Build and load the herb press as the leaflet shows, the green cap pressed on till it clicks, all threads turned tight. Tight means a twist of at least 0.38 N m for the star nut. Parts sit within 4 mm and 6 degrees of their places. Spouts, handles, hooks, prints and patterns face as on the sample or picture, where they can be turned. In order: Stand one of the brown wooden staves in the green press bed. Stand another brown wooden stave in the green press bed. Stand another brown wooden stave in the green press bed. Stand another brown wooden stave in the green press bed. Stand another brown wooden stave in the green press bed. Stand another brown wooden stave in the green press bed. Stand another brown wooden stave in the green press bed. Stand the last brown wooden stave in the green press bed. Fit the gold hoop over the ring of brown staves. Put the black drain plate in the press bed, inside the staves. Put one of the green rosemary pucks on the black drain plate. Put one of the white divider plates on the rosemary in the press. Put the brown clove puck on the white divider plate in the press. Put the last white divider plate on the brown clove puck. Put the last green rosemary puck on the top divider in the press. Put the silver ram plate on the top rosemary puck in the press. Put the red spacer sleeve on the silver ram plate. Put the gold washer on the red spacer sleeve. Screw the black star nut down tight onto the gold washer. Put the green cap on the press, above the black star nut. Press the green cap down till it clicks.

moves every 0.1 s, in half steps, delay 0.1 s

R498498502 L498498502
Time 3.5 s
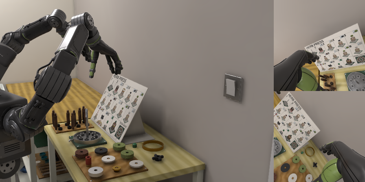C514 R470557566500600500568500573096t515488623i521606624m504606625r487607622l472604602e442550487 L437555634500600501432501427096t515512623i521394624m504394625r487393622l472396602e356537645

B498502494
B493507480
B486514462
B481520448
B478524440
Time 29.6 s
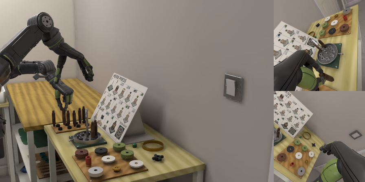C514 R446557537500600501586500552096t515488623i521606624m504606625r487607622l472604602e396550468 L416615638500600500409500541002t515467625i516445626m506456566r490459558l479460553e331578694

L581490424498518498500t502491497i502510497m500500499r499499499l500499500e598488456
L579490424498518498500t502490497i502511496m500500498l500499498e595494450
L576494425498518498500t501489497i502512496r500499498e592500445
L572506431499518496500t501487496i502513495e582508446
L562518442499518496500m500499499
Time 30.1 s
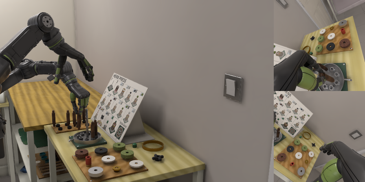C514 R446557537500600500586500552096t515488623i521606624m504606625r487607622l472604602e396550468 L439614618501600499417501556001t515467624i516446626m506456564r490458557l478459552e359575681

L537526464500514498500r500499499
L514524486500508498500t502488496
L502514498t501490497i501510496m500500499
L498504502498502498500t501493499i501507498
Lt501494498i501506498m500501501r500501501l501500501
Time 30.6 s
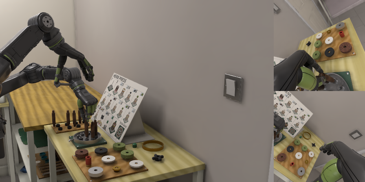C514 R446557537500600500586500552096t515488623i521606624m504606625r487607622l472604602e396550469 L446619611502600499423502563002t515467624i516446626m506455563r490457556l478459551e369579674

Li501506498m500501503r500501502
Lt501494498r500501502l501501502
Lm500500502r500501502
L496498501
hold
L496498501
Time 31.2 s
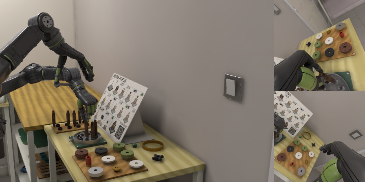C514 R446557537499600501586500552096t515488623i521606624m504606625r487607622l472604602e396550468 L446619611503600498423503564002t515467624i516445626m506456566r490458559l479460553e369579675

hold
hold
L497502504
L497506504498500498500
L497512504
L497516504498500498500
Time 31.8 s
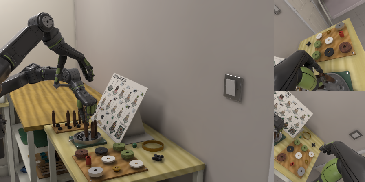C514 R446557537500600501586500552096t515488623i521606624m504606625r487607622l472604602e396550468 L446620611504600498423504564002t515467624i516445626m506456566r490459559l479460554e368580675

L498518502
L498516500
L498508500
hold
hold
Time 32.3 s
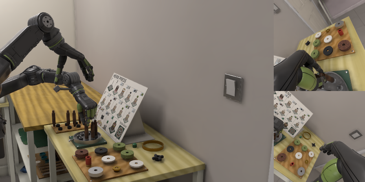C514 R446557537500600501586500552096t515488623i521606624m504606625r487607622l472604602e396550468 L446624611504600497423505564002t515467624i516445626m506456566r490459559l479460554e368582676

Lt501495499i501505499m500500501
Lt500498500i500502500m500500501
Lt500501500i500499500m500500499
L498496502t500503500i500497499m500500499
L498488502t500505499i499495499
L498474502t500513500i499482499m500500502r500500502l500500502
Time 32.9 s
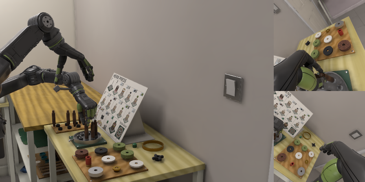C514 R446557537500600501586500552096t515488623i521606624m504606625r487607622l472604602e396550468 L446624611504600497423505564005t515470624i516444626m506455566r490459559l479460554e368582676

L496452501500502500500t500509500i499486500m500499504l500502503
L489436505500504500500t500503500m500501506e493468495
L463446521502506500500i500499500m500501505r500500502l500501503
L434468544502506502500m500501504
L423492563502506502500r500500502
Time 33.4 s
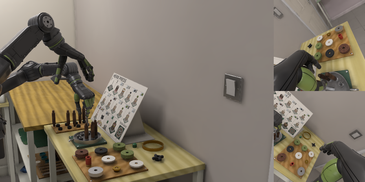C514 R446557537499600501586500552096t515488623i521606624m504606625r487607622l472604602e396550469 L441612614504600498425504566020t515477624i515429626m506456572r490459562l479462557e365577677

L430504574502508502500r499500502l500500502
L447514582502508502500m500500501e436520544
L462514590502506502500r500500502
L473514595502506502500
L479514598500506502500r500501501
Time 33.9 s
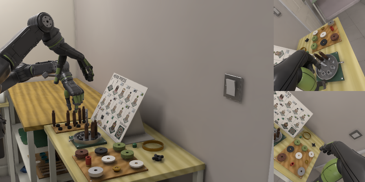C514 R446557537500600501586500552096t515488623i521606624m504606625r487607622l472604602e397550468 L426614635502600499429502571019t515477624i515429626m506457574r490459565l478462560e348582690

L485514599502506502500r500501501
L487512597502506502500e472514512
L488512589502506502500e477510509
L490514577502506502500e481514508
L491514553e489512505
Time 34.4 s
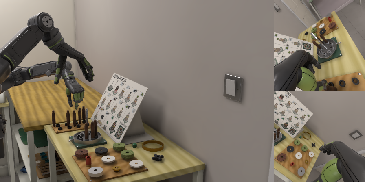C514 R446557537500600501586500552096t515488623i521606624m504606625r487607622l472604602e396550468 L422618661500600500433500575019t515477624i515429626m506457574r490460566l478462560e338588695

L494510529502502500500
L496506512
hold
L500498500
hold
L500500500t500496500i500505500
L500510500
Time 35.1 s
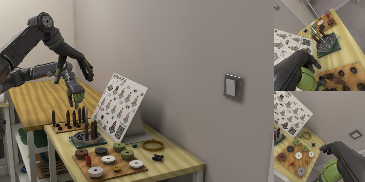C514 R446557537500600501586500552096t515488623i521606624m504606625r487607622l472604602e396550469 L421621667500600501435499576019t515477624i515429626m506457574r490460566l478462560e337590695

L500522500498502500500t500496500i500505500
L498526500t500497500i500505500
L500522500t500497500i500505500
L500514500t499497500i500506500
L498506500t499497500i500506500
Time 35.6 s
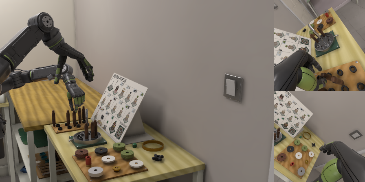C514 R446557537500600500586500552096t515488623i521606624m504606625r487607622l472604602e396550468 L422626667500600500435500576010t515472624i515437626m506457574r490460566l478462560e336592696

Lt500497500i501506500
L498500500t500496500i501506500
Lt500502501i501506500
Lt500499500
Lt501495498i501506497m500500499r500500499l501499499
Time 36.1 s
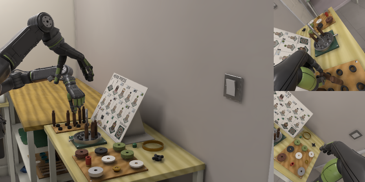C514 R446557537500600501586500552096t515488623i521606624m504606625r487607622l472604602e396550468 L422627666500600500435500576003t515469625i516444626m506457574r490460566l478462560e336593696

Lt501488496i501508496m500500497r500500497l501499497
Lt501487496i501509495
Lm500500497r500500497l501500497
L498496500i502511496m500500497r500500497l501500498
L498486500m500500497l500500498
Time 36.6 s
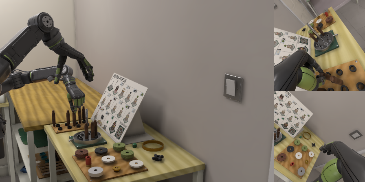C514 R446557537500600501586500552096t515488623i521606624m504606625r487607622l472604602e396550468 L422627667500600500435500576001t515467624i516445625m506457571r490460563l479461557e336593696

L500476498m500500497r500500497l500500498
L504468482500506500500
L511466463500514500500t502489497m500500497r500499497l500499498
L518470436500522500500e547480482
L525478415500526500500m500500497r500499498l500499498e553480477
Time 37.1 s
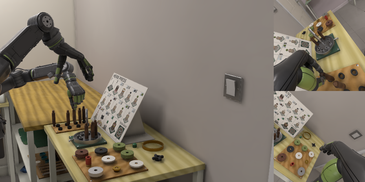C514 R446557537500600500586500552096t515488623i521606624m504606625r487607622l472604602e396550469 L423621663500600500439500579001t515467624i516446625m506456567r490460559l479460553e340591695

L529482405498526498500
L529484403498526498500m500499498r499499498l500499499
L529484405498528500500
L529482405498528500500e571488453
L529484405498528500500e567486448
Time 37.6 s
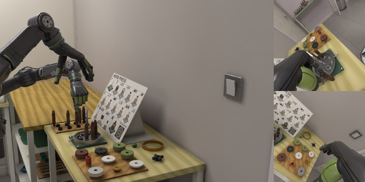C514 R446557537500600500586500552096t515488623i521606624m504606625r487607622l472604602e397550468 L431616638501600499460501592001t515467624i516445625m507455564r490458556l478459551e357587686

L526488409498528498500e564490446
L521500418498528498500
L516514436498524498500
L509522463498518500500
L502522486498512500500
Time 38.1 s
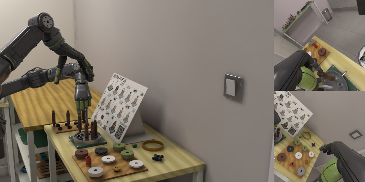C514 R446557537499600501586500552096t515488623i521606624m504606625r487607622l472604602e396550469 L438616615501600498485502599001t515467624i516445625m507455563r490458556l478459551e373586672

L498512498
hold
hold
hold
L498504502502500500500
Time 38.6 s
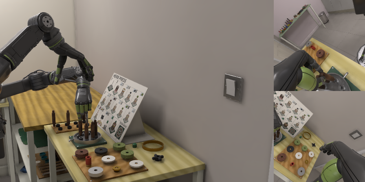C514 R446557537500600500586500552096t515488623i521606624m504606625r487607622l472604602e396550469 L439619613501600497490503599001t515467624i516445625m507455563r490458556l478459551e375589671

L497512504504500499500
L498516502
L498516502502500500500
L498516502
L498514502
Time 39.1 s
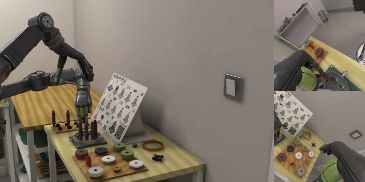C514 R446557537499600501586500552096t515488623i521606624m504606625r487607622l472604602e396550469 L439622614501600500490501600001t515467624i516445625m507455563r490458556l478459551e375590671

L498508502
hold
hold
L496498499
hold
Lt502492498i501508497r500499500
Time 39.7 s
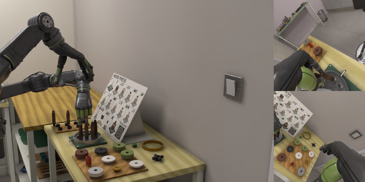C514 R446557537499600501586500552096t515488623i521606624m504606625r487607622l472604602e396550469 L439624614501600500490500600001t515467624i516445625m507455563r490458556l478459551e375591671

Lt500497499i500503499
Lt500501500i500499500r500501500
Lt500503500i500497500r500501500
L498496502t500505500i500495500
L498486502t500513500i499484499m500500502r500500503l500501501
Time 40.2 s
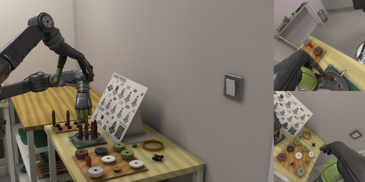C514 R446557537499600501586500552096t515488623i521606624m504606625r487607622l472604602e396550469 L439625614501600500490500600004t515469624i516444626m507455563r490458556l478459551e375591671

L498472500500496500500t500509500i499486500m500501507r500501504l501502506e498478498
L498456500500486500500t500503500i499491500m500500505r500501507
L497446506500474500500m500500506l500501503
L489452519500466500500m500500505r500500504l500500502
L482464532500462500500m500500502l500500502
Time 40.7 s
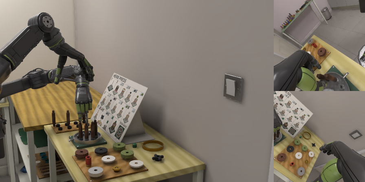C514 R446557537499600501586500552096t515488623i521606624m504606625r487607622l472604602e396550468 L439616614500600500480500598020t515478624i515429625m507456569r490460563l478461557e373586672

L475482549500462500500m500500502r500500502
L472494559500462500500e439486547
L469502565500462500500l501500501e431488547
L467506566500462500500m500500501
L467510566500462500500
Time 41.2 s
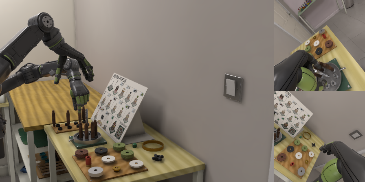C514 R446557537499600501586500552096t515488623i521606624m504606625r487607622l472604602e396550468 L433612627501600500447500585019t515477624i515429625m507456573r490460566l478461559e359581684

L467510568500460500500
L467508568502460500500
L467508568502462500500e432496525
L467510568500462500500e433496521
L467510568500462500500
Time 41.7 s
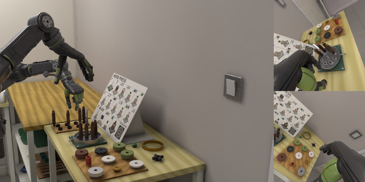C514 R446557537499600501586500552096t515488623i521606624m504606625r487607622l472604602e397550468 L424615645501600500420500560019t515477624i515429625m507456574r490460566l479461559e340581693

L467510568500462500500
L467510566500462502500
L472510561502464502500
L475512551502468500500
L483510536500476500500
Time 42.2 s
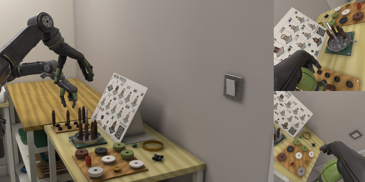C514 R445557537500600501586500552096t515488623i521606624m504606625r487607622l472604602e397550468 L415618662500600500404500529019t515477624i515429625m507456574r490460566l479461559e324583697

L489508519500486500500
L497504508502494500500
hold
hold
hold
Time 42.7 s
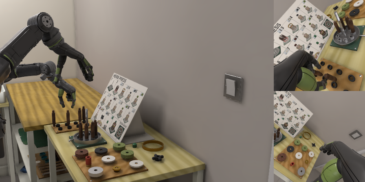C514 R446557537500600501586500552096t515488623i521606624m504606625r487607622l472604602e397550468 L413620668500600501401500516019t515477624i515429625m507456574r490460566l479461559e319584697

hold
hold
L500500500
L500500498
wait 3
L498512502498498500500t500496500i500505500
L498524502e496502499
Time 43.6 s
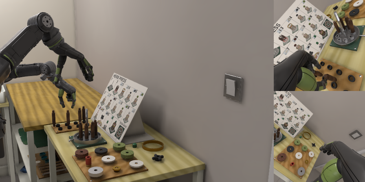C514 R446557537500600501586500552096t515488623i521606624m504606625r487607622l472604602e397550468 L413621667500600501401500516019t515477624i515429625m507456574r490460566l479461559e320584697

L498526502i500505500
L500520500500500500500t500497500i500505500
L500516500i500505500
L500508500t500497500i500505500
Lt500497500i501505500
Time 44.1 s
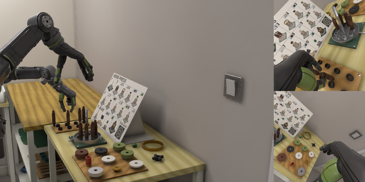C514 R445557537500600501586500552096t515488623i521606624m504606625r487607622l472604602e396550468 L413627667500600500401500516010t515472624i515437626m507456574r490460566l479461559e319586697

Lt500497500i501505500
Lt500497500i501505500
Lt500497500i500505500
Lt500496500i500505500
Lt500499500i500503499
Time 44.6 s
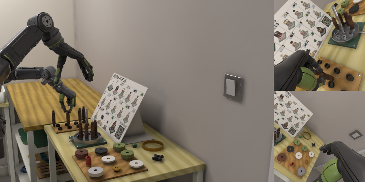C514 R446557537500600501586500552096t515488623i521606624m504606625r487607622l472604602e396550468 L413627667500600500401500516003t515468624i516443626m507456574r490460566l479461559e319586697

Lt500494498i501507497m500500499r500500499l500500499
Lt501490497i502510496m500500497r500500497l500500497
Lt501489496i502510496
Lt502488497i502511496m500500497r500500497l501500497
Lm500500497r500500497l501499498
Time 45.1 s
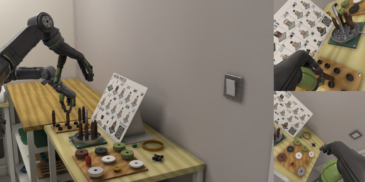C514 R446557537500600501586500552096t515488623i521606624m504606625r487607622l472604602e396550468 L413627667500600500401500516001t515467624i517445625m507456571r490460563l479461557e319586697

Lm500500497l501499498
L500496500m500500497r500500497l500500498
L500486500
L500476498500498500500m500500497r500499497l500500498
L503472492500490500500
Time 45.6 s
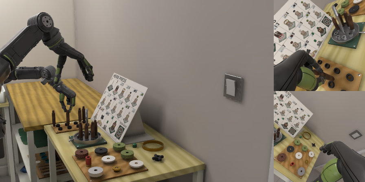C514 R446557537500600501586500552096t515488623i521606624m504606625r487607622l472604602e396550468 L413626667500600500401500516001t515467624i517445625m507456567r490460560l479460554e319585697

L508472483500480500500m500500497r500499498l500499498
L514480468500472498500
L520486454502466498500
L525492447502464500500m500499499r500499499l500499499
L525492445500462500500
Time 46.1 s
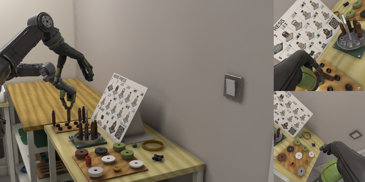C514 R445557537500600500586500552096t515488623i521606624m504606625r487607622l472604602e396550468 L416620661501600500400501496001t515467624i517445625m507456564r490459557l478459551e325580696

L523494447500462498500e562460474
L523492447500462498500r499499499e565456466
L525492447500462500500
L525494447500462500500
L523494447500462498500
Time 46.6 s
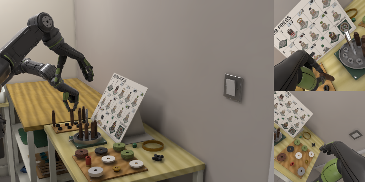C514 R446557537500600501586500552096t515488623i521606624m504606625r487607622l472604602e396550468 L423619647501600501408501462001t515467624i517445625m507455563r490457556l478458551e343570688

L523492447500464498500
L523492447500464498500
L523494447500462500500
L521496448500462500500e562476429
L520496452500464498500
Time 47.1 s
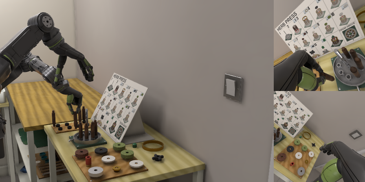C514 R446557537500600501586500552096t515488623i521606624m504606625r487607622l472604602e396550468 L430617632501600502426502432001t515467624i517445625m507455563r490457556l478458551e362563673

L517500460500466498500
L512506467500470500500
L507510479500478500500
L503508492500486500500
L500504500
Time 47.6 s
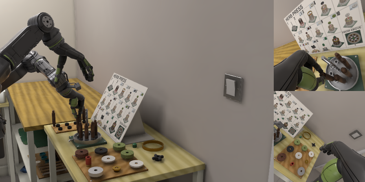C514 R446557537500600501586500552096t515488623i521606624m504606625r487607622l472604602e396550468 L435618622501600503449503414001t515467624i517445625m507455563r490457556l478458551e373561658

L498500500500498500500
hold
hold
L499504504498500500500
L499510506496500501500
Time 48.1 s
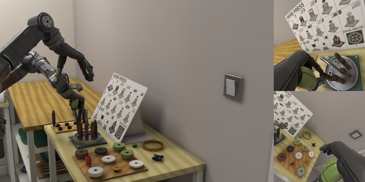C514 R446557537500600501586500552096t515488623i521606624m504606625r487607622l472604602e396550468 L435619621501600503452503413001t515467624i517445625m507455563r490457556l478458551e374561656

L499514506496500501500
L500516502
L498518500
L498516500
hold
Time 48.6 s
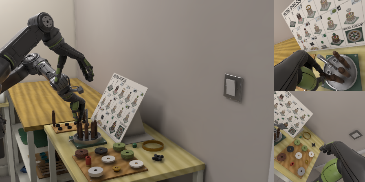C514 R446557537500600501586500552096t515488623i521606624m504606625r487607622l472604602e396550468 L435623622500600501452501413001t515467624i517445625m507455563r490457556l478458551e375564658

hold
hold
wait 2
L497498504t503489496
hold
hold
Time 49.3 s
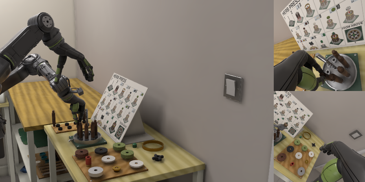C514 R446557537500600501586500552096t515488623i521606624m504606625r487607622l472604602e396550468 L435624622501600501452501413001t515467624i517445625m507455563r490457556l478458551e375564658

hold
Lt501492498i501508497
Lt500497499i500503499
Lt500501500i500499500
L498496500t500503500i500497500
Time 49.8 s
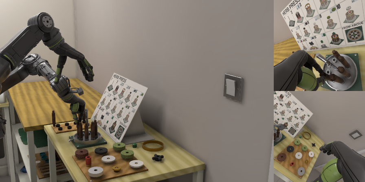C514 R446557537500600501586500552096t515488623i521606624m504606625r487607622l472604602e396550468 L435624622501600501452501413002t516467624i516445626m507455563r490457556l478458551e375564658

L498488500t500505500i500495500
L496478503t500513500i499484499m500502503r500500503l500501504
L481474522500508500500t500509501i499487500m500501503r500501503l500501503e473482523
L462478541500516500500t500503500m500501507r500502507l501502506
L446486559498520500500t500499500m499500506r500501503l501501502
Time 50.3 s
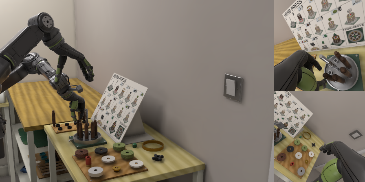C514 R446557537499600501586500552096t515488623i521606624m504606625r487607622l472604602e396550468 L434621624500600501450501414019t515478624i515431625m507456565r490458558l478459553e373562660

L434492570498522500500m499500506r500500502l501502503
L431496578500524500500m500501503r500500502l501501503
L432498576500524500500m500500502e399512576
L432498576500524500500m500500502r500500502
L432498576500524500500r500500502
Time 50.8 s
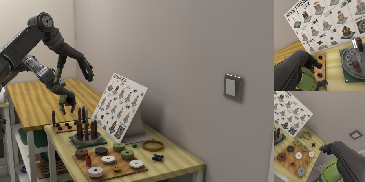C514 R446557537499600501586500552096t515488623i521606624m504606625r487607622l472604602e396550468 L417619642501600500433501426019t515477624i515429625m506457573r490459563l479462558e350563681

L430498576500524500500l500499501
L432498576500522500500
L438498571500520500500r500501501e383542529
L446502559500520502500
L462506541500516502500
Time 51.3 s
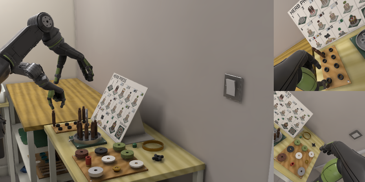C514 R445557537500600501586500552096t515488623i521606624m504606625r487607622l472604602e397550468 L399619661501600500419501442019t515477624i515429625m506457574r490459565l479461560e318574695

L479508525500508500500
L491504511500504500500
hold
hold
hold
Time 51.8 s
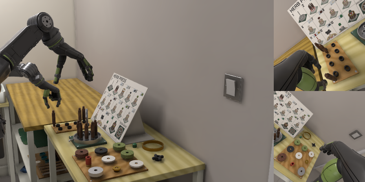C514 R445557537500600501586500552096t515488623i521606624m504606625r487607622l472604602e396550468 L393620667501600499414501449019t515477624i515429625m506457574r490460566l479461560e307580696

hold
L502500500
hold
L502500500
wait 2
L500512498502500502500t500496500i500505500
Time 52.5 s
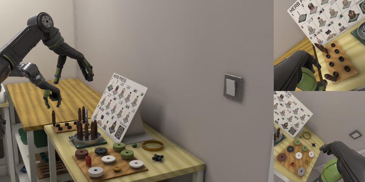C514 R445557537500600501586500552096t515488623i521606624m504606625r487607622l472604602e396550468 L394620667501600499414500449019t515477624i515429625m506457574r490460566l479461560e308580696

L500526498
L500530498t500496500i500505500
L500524500t500496500i500505500
L500516500i500505500
L500508502t499497500i500506500
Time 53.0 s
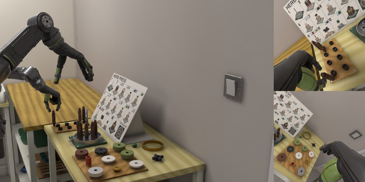C514 R445557537500600501586500552096t515488623i521606624m504606625r487607622l472604602e396550468 L394626667500600500414500449012t516472624i516435626m506457574r490460566l479461560e309582696

Lt499496500i500506500
L500500500i501506500
Lt500496500i501506500
Lt500496500i500506500
Lt500499500i500503499
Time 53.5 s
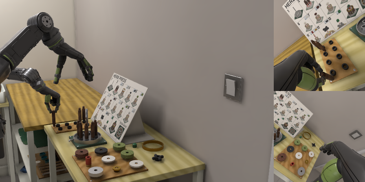C514 R445557537500600501586500552096t515488623i521606624m504606625r487607622l472604602e396550468 L394627667500600500414500449003t515468624i516443626m506457574r490460566l479461560e309582697

Lt501495498i501507497m500500499r500500499l500500499
Lt501490496i502510495m500500497r500500497l500500497
Lt502486496l501500497
L500498500t502484496i502509496m500500497r500500497
L500488500i502512496m500500497r500500497l501499498
